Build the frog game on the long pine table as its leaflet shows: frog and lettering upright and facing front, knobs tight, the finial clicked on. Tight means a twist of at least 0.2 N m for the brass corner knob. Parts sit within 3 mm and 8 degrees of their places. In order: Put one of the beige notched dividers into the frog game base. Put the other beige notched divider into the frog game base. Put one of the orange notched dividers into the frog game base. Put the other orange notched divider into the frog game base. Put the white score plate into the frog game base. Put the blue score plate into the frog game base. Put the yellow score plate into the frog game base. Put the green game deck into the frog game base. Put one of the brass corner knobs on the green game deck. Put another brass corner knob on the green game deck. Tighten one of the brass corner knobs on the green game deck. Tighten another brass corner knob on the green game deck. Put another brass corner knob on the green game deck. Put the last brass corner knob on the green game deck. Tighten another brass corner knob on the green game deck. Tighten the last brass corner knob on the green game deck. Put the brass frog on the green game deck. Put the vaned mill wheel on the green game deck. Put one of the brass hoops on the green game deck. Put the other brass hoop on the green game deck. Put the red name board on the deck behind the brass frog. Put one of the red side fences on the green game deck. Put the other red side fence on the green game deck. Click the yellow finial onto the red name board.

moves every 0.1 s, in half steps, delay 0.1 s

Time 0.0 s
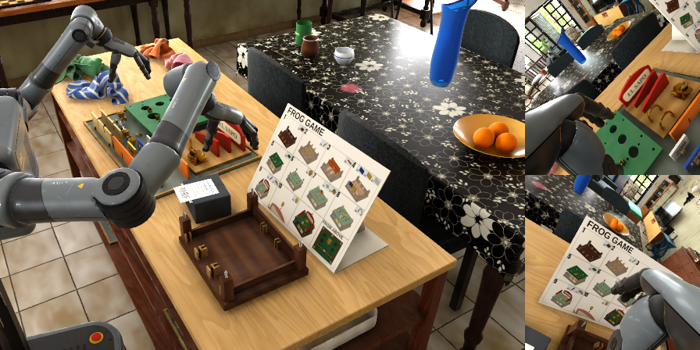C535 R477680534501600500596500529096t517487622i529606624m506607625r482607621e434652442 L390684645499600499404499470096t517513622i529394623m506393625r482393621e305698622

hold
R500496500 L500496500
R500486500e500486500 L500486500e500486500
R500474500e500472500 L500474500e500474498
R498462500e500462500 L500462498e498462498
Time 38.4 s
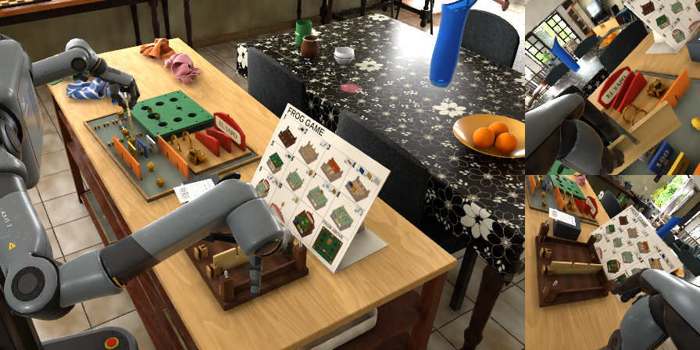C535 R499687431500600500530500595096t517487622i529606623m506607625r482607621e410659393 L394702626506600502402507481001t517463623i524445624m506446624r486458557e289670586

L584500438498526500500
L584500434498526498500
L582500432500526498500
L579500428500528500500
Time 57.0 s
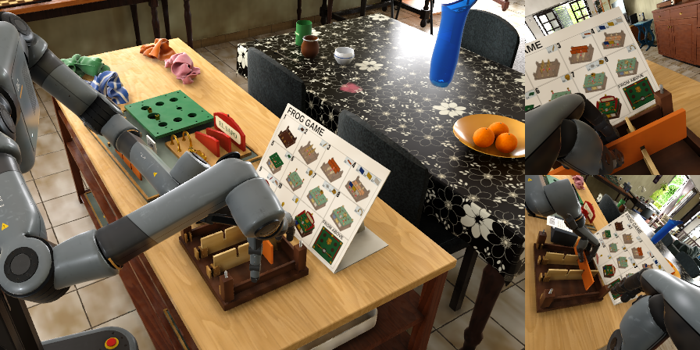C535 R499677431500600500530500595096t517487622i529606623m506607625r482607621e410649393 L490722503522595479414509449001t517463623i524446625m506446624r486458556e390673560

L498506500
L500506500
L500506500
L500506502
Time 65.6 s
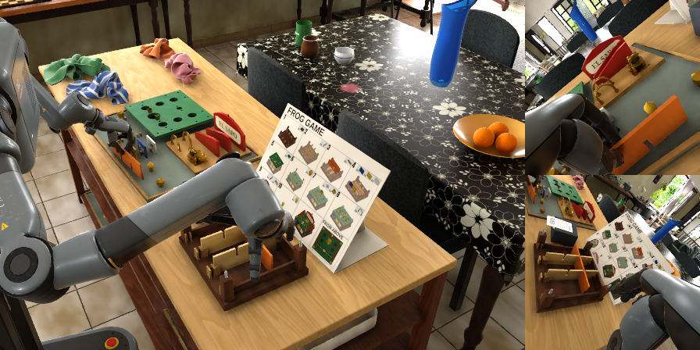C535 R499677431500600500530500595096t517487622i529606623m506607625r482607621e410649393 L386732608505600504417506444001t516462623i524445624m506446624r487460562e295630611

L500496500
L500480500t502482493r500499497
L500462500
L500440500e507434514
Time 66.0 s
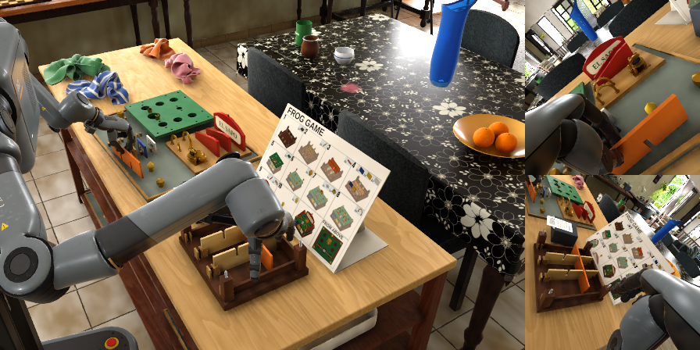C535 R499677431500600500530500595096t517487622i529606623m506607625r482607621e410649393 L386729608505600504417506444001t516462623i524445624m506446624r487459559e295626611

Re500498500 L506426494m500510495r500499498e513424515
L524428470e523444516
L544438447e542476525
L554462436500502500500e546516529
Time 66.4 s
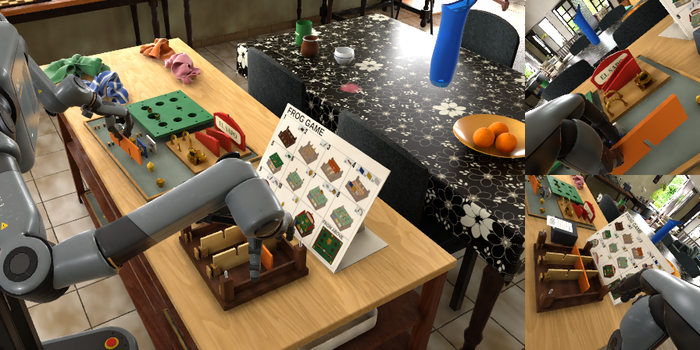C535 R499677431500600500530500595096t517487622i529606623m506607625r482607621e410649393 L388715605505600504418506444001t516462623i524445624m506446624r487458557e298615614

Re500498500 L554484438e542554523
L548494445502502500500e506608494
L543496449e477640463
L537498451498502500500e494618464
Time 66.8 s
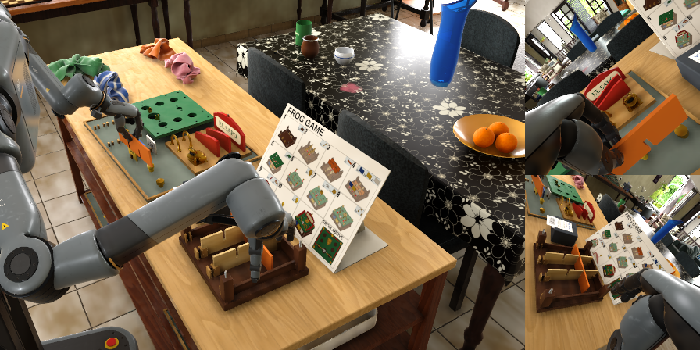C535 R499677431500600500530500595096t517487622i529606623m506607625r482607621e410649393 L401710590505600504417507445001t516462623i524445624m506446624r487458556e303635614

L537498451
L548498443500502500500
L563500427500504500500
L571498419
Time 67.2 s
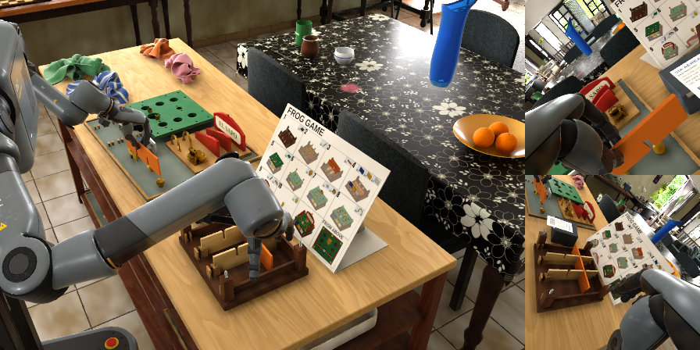C535 R499677431500600500530500595096t517487622i529606623m506607625r482607621e410649393 L410710578505600504416506446001t516462623i524445624m506446624r486458556e313657609

L568498417500502498500
L566498415500504498500e597578455
L566496415e601564453
L568496415498502500500e601552447
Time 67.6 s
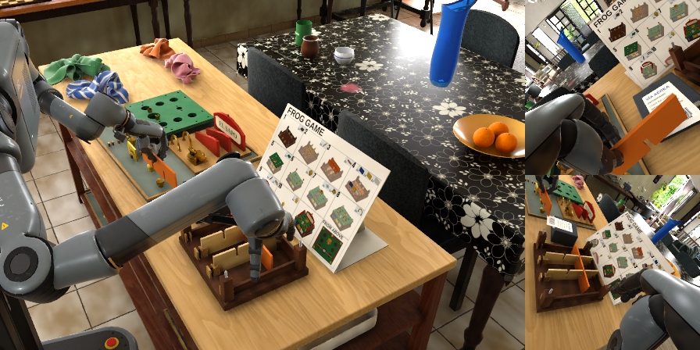C535 R499677431500600500530500595096t517487622i529606623m506607625r482607621e410649393 L425709559506600505414507449001t516462623i524445624m506446624r487458556e334675599

L570498415498504500500
L568498417
L566498417500504500500
L566498417e588512438
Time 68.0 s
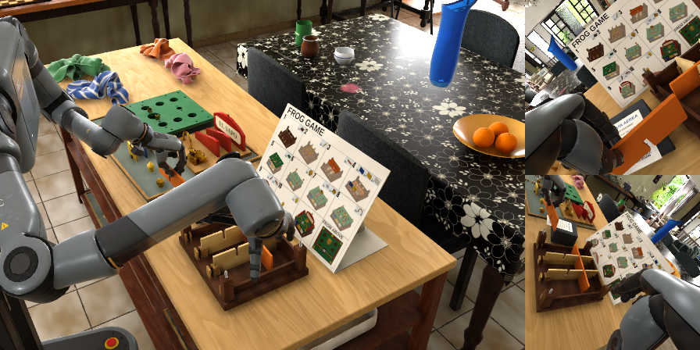C535 R499677431500600500530500595096t517487622i529606623m506607625r482607621e410649393 L441709540505600504413507450001t516462623i524445624m506446624r487458556e355683585

L568498415e586502436
L568498417498502498500e580496434
L568498417498504498500
L567498419500504500500
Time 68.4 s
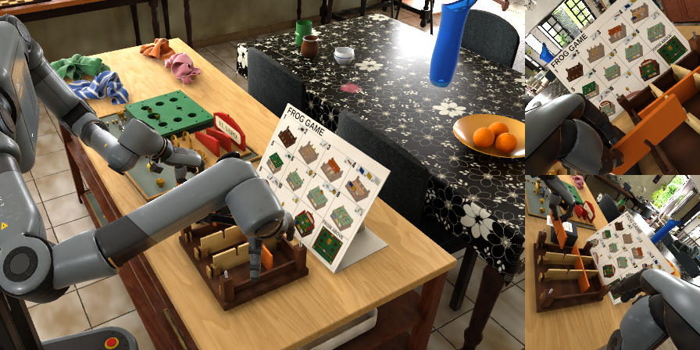C535 R499677431500600500530500595096t517487622i529606623m506607625r482607621e410649393 L456709521505600505412507452001t516462623i524445624m506446624r487458556e373682570

L566496417
L566496417498502498500e563468431
L565498421498504498500e570454447
L550506440e562454468
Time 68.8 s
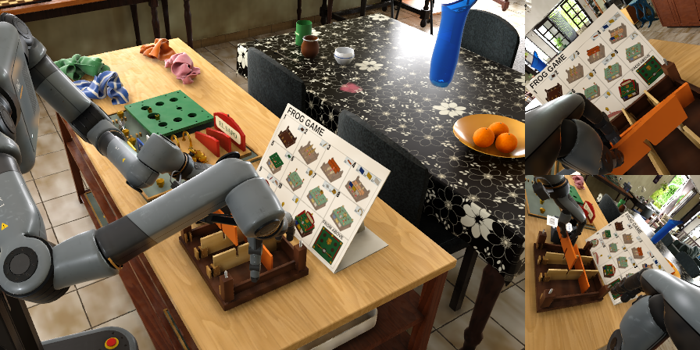C535 R499677431500600500530500595096t517487622i529606623m506607625r482607621e410649393 L470708502505600505411507454001t516462623i524445624m506446624r487458556e388675555

L534516464e543464483
L515514485e520482495
L504504498
hold
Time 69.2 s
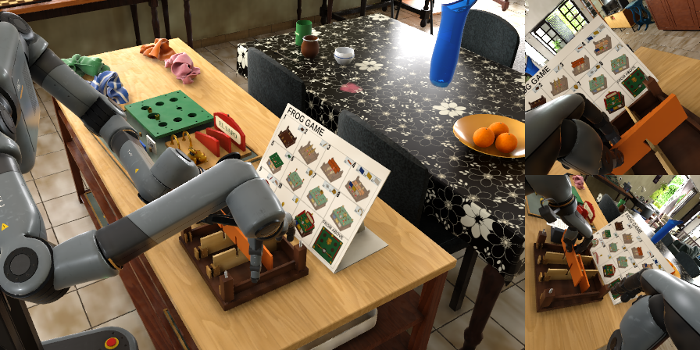C535 R499677431500600500530500595096t517487622i529606623m506607625r482607621e410649393 L477711495505600505411507455001t516462623i524445624m506446624r487458556e394669552

Lt502483494m500511494r500499500
hold
L502504502500504502500
L502508506500510504500e507494516
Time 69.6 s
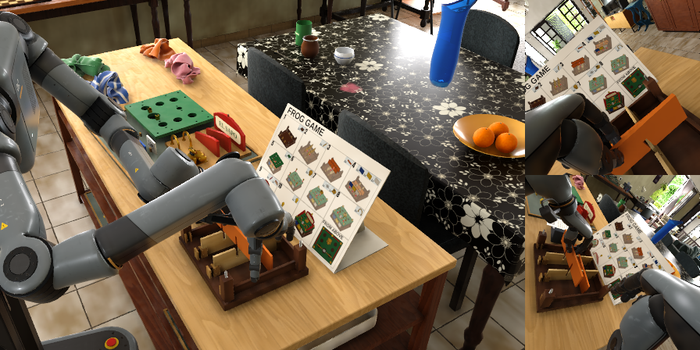C535 R499677431500600500530500595096t517487622i529606623m506607625r482607621e410649393 L477711495506600504411507455001t517463623i524445624m506447624r486457556e394670552

Le509492517
hold
hold
hold
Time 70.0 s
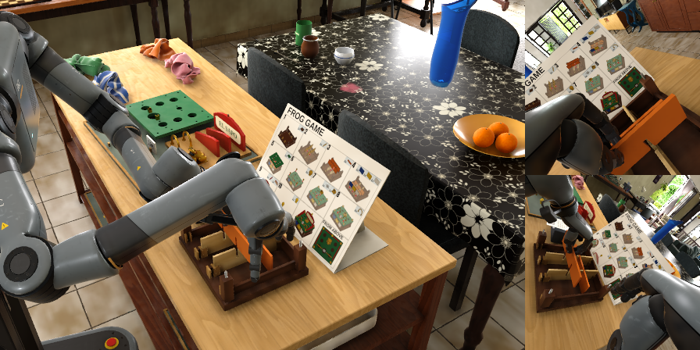C535 R499677431500600500530500595096t517487622i529606623m506607625r482607621e410649393 L477712496504600504409506459001t517463623i524445624m506447624r486457556e395669555

L498506500500502502500
L498512500498504502500
L500518500
L500522500
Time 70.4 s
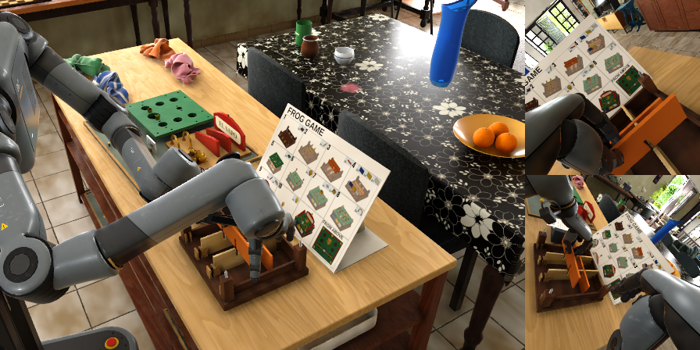C535 R499677431500600500530500595096t517487622i529606623m506607625r482607621e410649393 L477713495503600504408504460001t517463623i524445624m506447624r486457556e395669555

L500524500
L500524500
L498520500
L498514500
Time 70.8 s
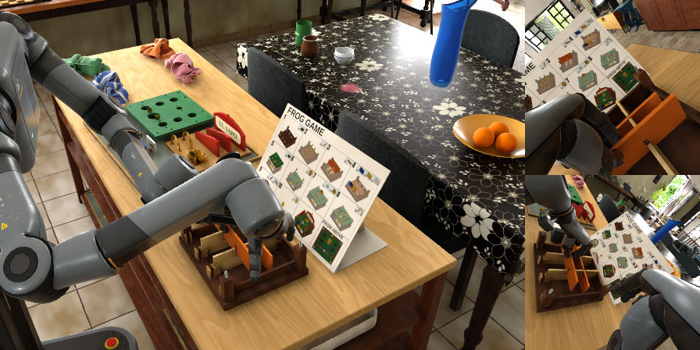C535 R499677431500600500530500595096t517487622i529606623m506607625r482607621e410649393 L477719495503600504408504460001t517463623i524445624m506447624r486457556e394670554

L500510500
L500510500
hold
hold
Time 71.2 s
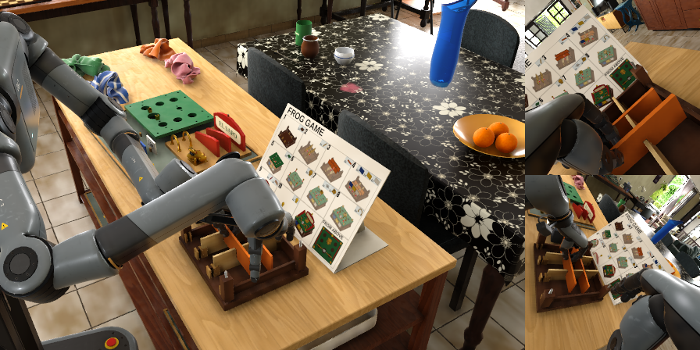C535 R499677431500600500530500595096t517487622i529606623m506607625r482607621e410649393 L477721495503600504408504460001t517463623i524445624m506447624r486457556e394670554

hold
L500512500e508492505
L500526500e513488507
L500530502e508494499
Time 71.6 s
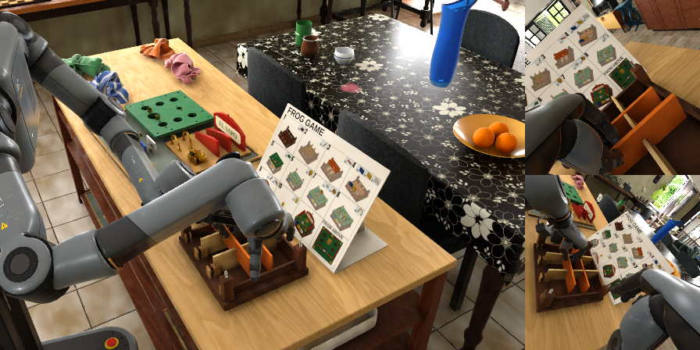C535 R499677431500600500530500595096t517487622i529606623m506607625r482607621e410649393 L477722495503600504408504460001t517463623i524445624m506447624r486457556e394670554

L500526502e502500496
L500516500500500500500
hold
L498504500
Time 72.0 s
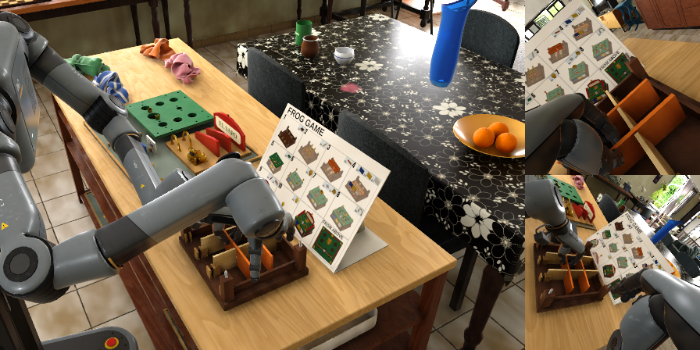C535 R499677431500600500530500595096t517487622i529606623m506607625r482607621e410649393 L477727495503600504408505460000t517463623i524445624m506447624r486457556e395669554

hold
Lt501487496i499507498m500508496
Lt500496499i500502500m500503499
L500502500t500501500i500499500m500499500
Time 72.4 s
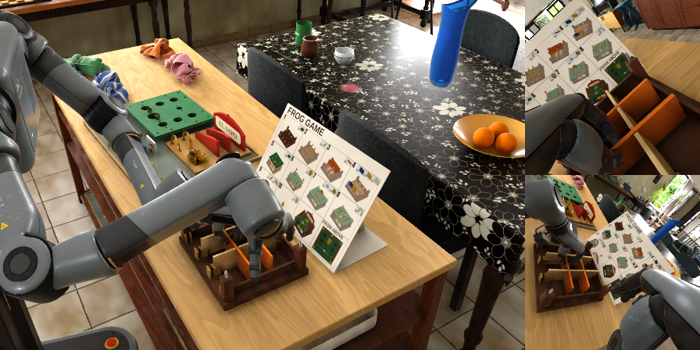C535 R499677431500600500530500595096t517487622i529606623m506607625r482607621e410649393 L477727495503600504408505460001t516463623i524445624m506447624r486457556e395669554

Lt500501500
L500498500t500501500i500498500m500498500
L500484500t500502500i500497500m500497500
L500468502t500505500i501494500m500492500r500501502
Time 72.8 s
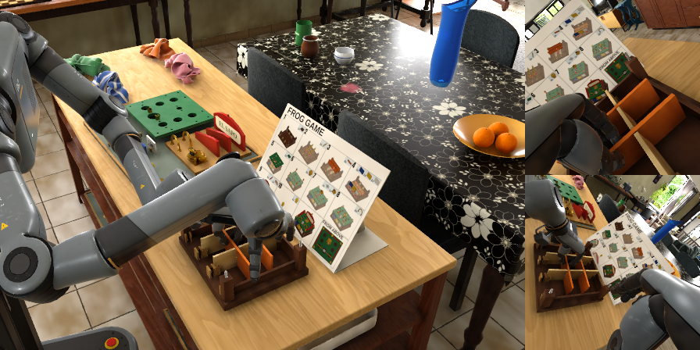C535 R499677431500600500530500595096t517487622i529606623m506607625r482607621e410649393 L477727495503600504408504460005t516465624i524443624m506445624r486457556e395669554

L498448500r500501505
L500432502r500501505
L509416515i500498500r500501505
L520410531500498502500t501500500r500501505e522476527
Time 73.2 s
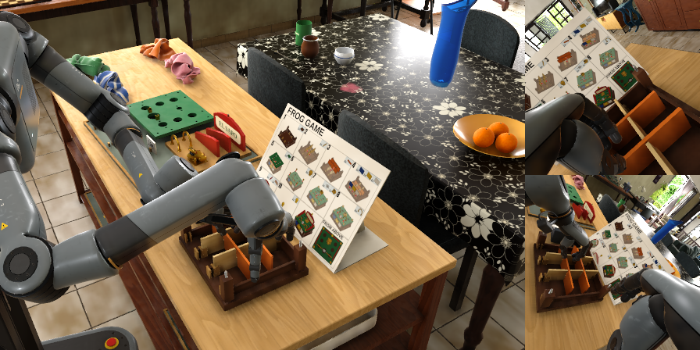C535 R499677431500600500530500595096t517487622i529606623m506607625r482607621e410649393 L477714496503600504408505460016t516470624i525437624m506437624r487458561e397667557

L536430558r500501504
L550458583500498502500r500501503
L557480596
L557492598500498502500
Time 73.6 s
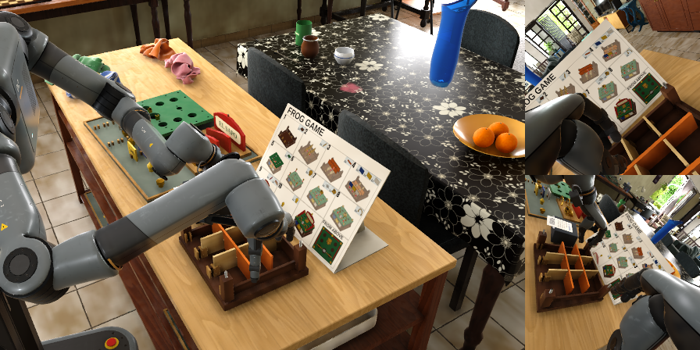C535 R499677431500600500531500595096t517487622i529606623m506607625r482607621e410649393 L484702507502600504409503459017t517470624i525437624m506437624r487459566e400663564

L555498598r500500501
L551498601498498502500m500499500e503480542
L537498606e497482546
L526498610498496500500e489488551
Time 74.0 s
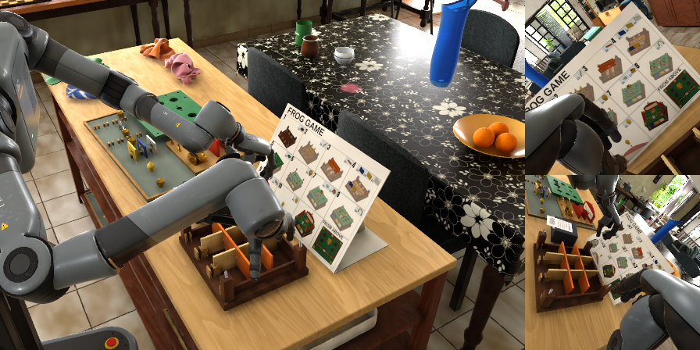C535 R499677431500600500530500595096t517487622i529606623m506607625r482607621e410649393 L498701532500600503409501458017t517470624i525437624m506437624r487460567e401658575

L510500614498496502500
L498500612498496502500
L486500611498496502500
L476500610498496504500
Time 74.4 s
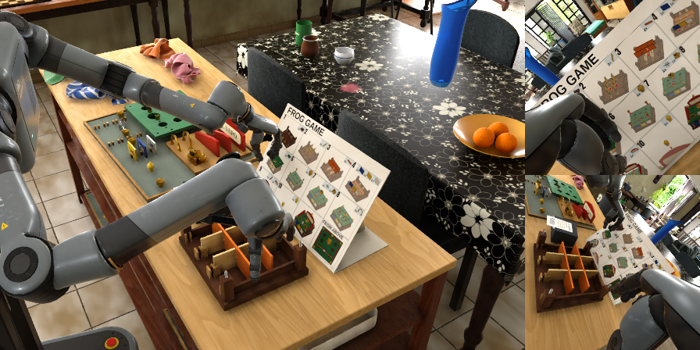C535 R499677431500600500530500595096t517487622i529606623m506607625r482607621e410649393 L500701557498600501411499455017t517470624i525437624m506436624r487460567e395658587

L467498609498496504500e456496561
L461498607498496502500e450494562
L453500603498496502500e446496558
L449500600496496504500e444494554
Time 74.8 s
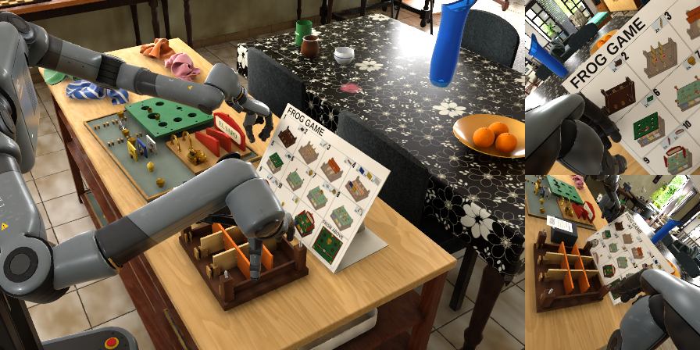C535 R499677431500600500530500595096t517487622i529606623m506607625r482607621e410649393 L492701581496600500412496453017t517470624i525437624m506436624r487460567e384657601

L445500598496498504500
L441500596498498504500
L434500593498496504500
L430498589498496504500
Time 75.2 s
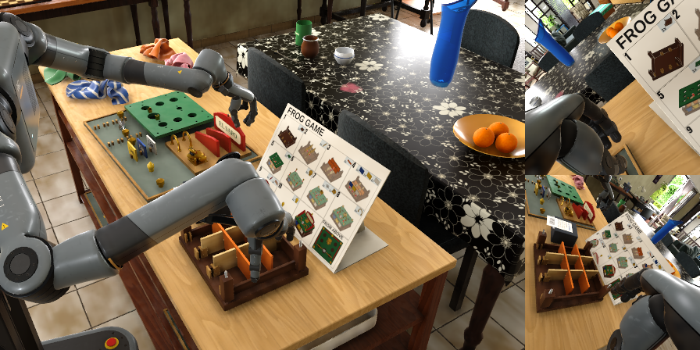C535 R499677431500600500530500595096t517487622i529606623m506607625r482607621e410649393 L480701602493600497413493451017t517470624i525437624m506436624r487460567e370655611

L424500583498496504500
L419500576496496504500e422474535
L413500568496496504500
L406498559498496504500
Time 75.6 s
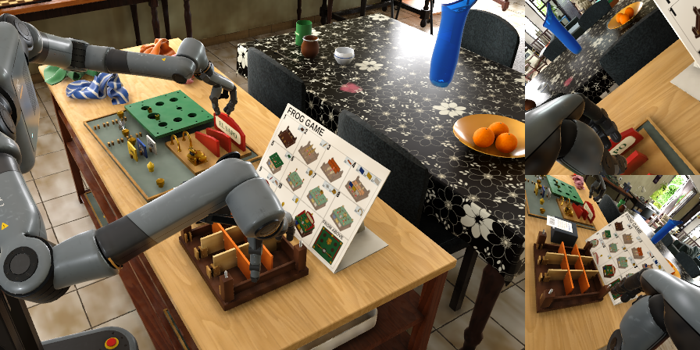C535 R499677431500600500530500595096t517487622i529606623m506607625r482607621e410649393 L465701619491599495415490449017t517470624i525437624m506436624r487460567e357652617

L397500547498496504500
L394500535
L391500520498498502500
L388502508498498504500
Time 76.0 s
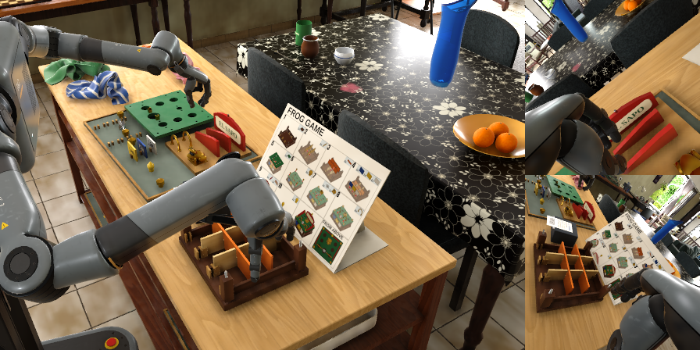C535 R499677431500600500530500595096t517487622i529606623m506607625r482607621e410649393 L442701630489599494416488447017t517470624i525437624m506436624r487460567e336644622

L390508504498498504500e407434494
L398516501498498502500
L408530498498498502500
L420544500498498502500
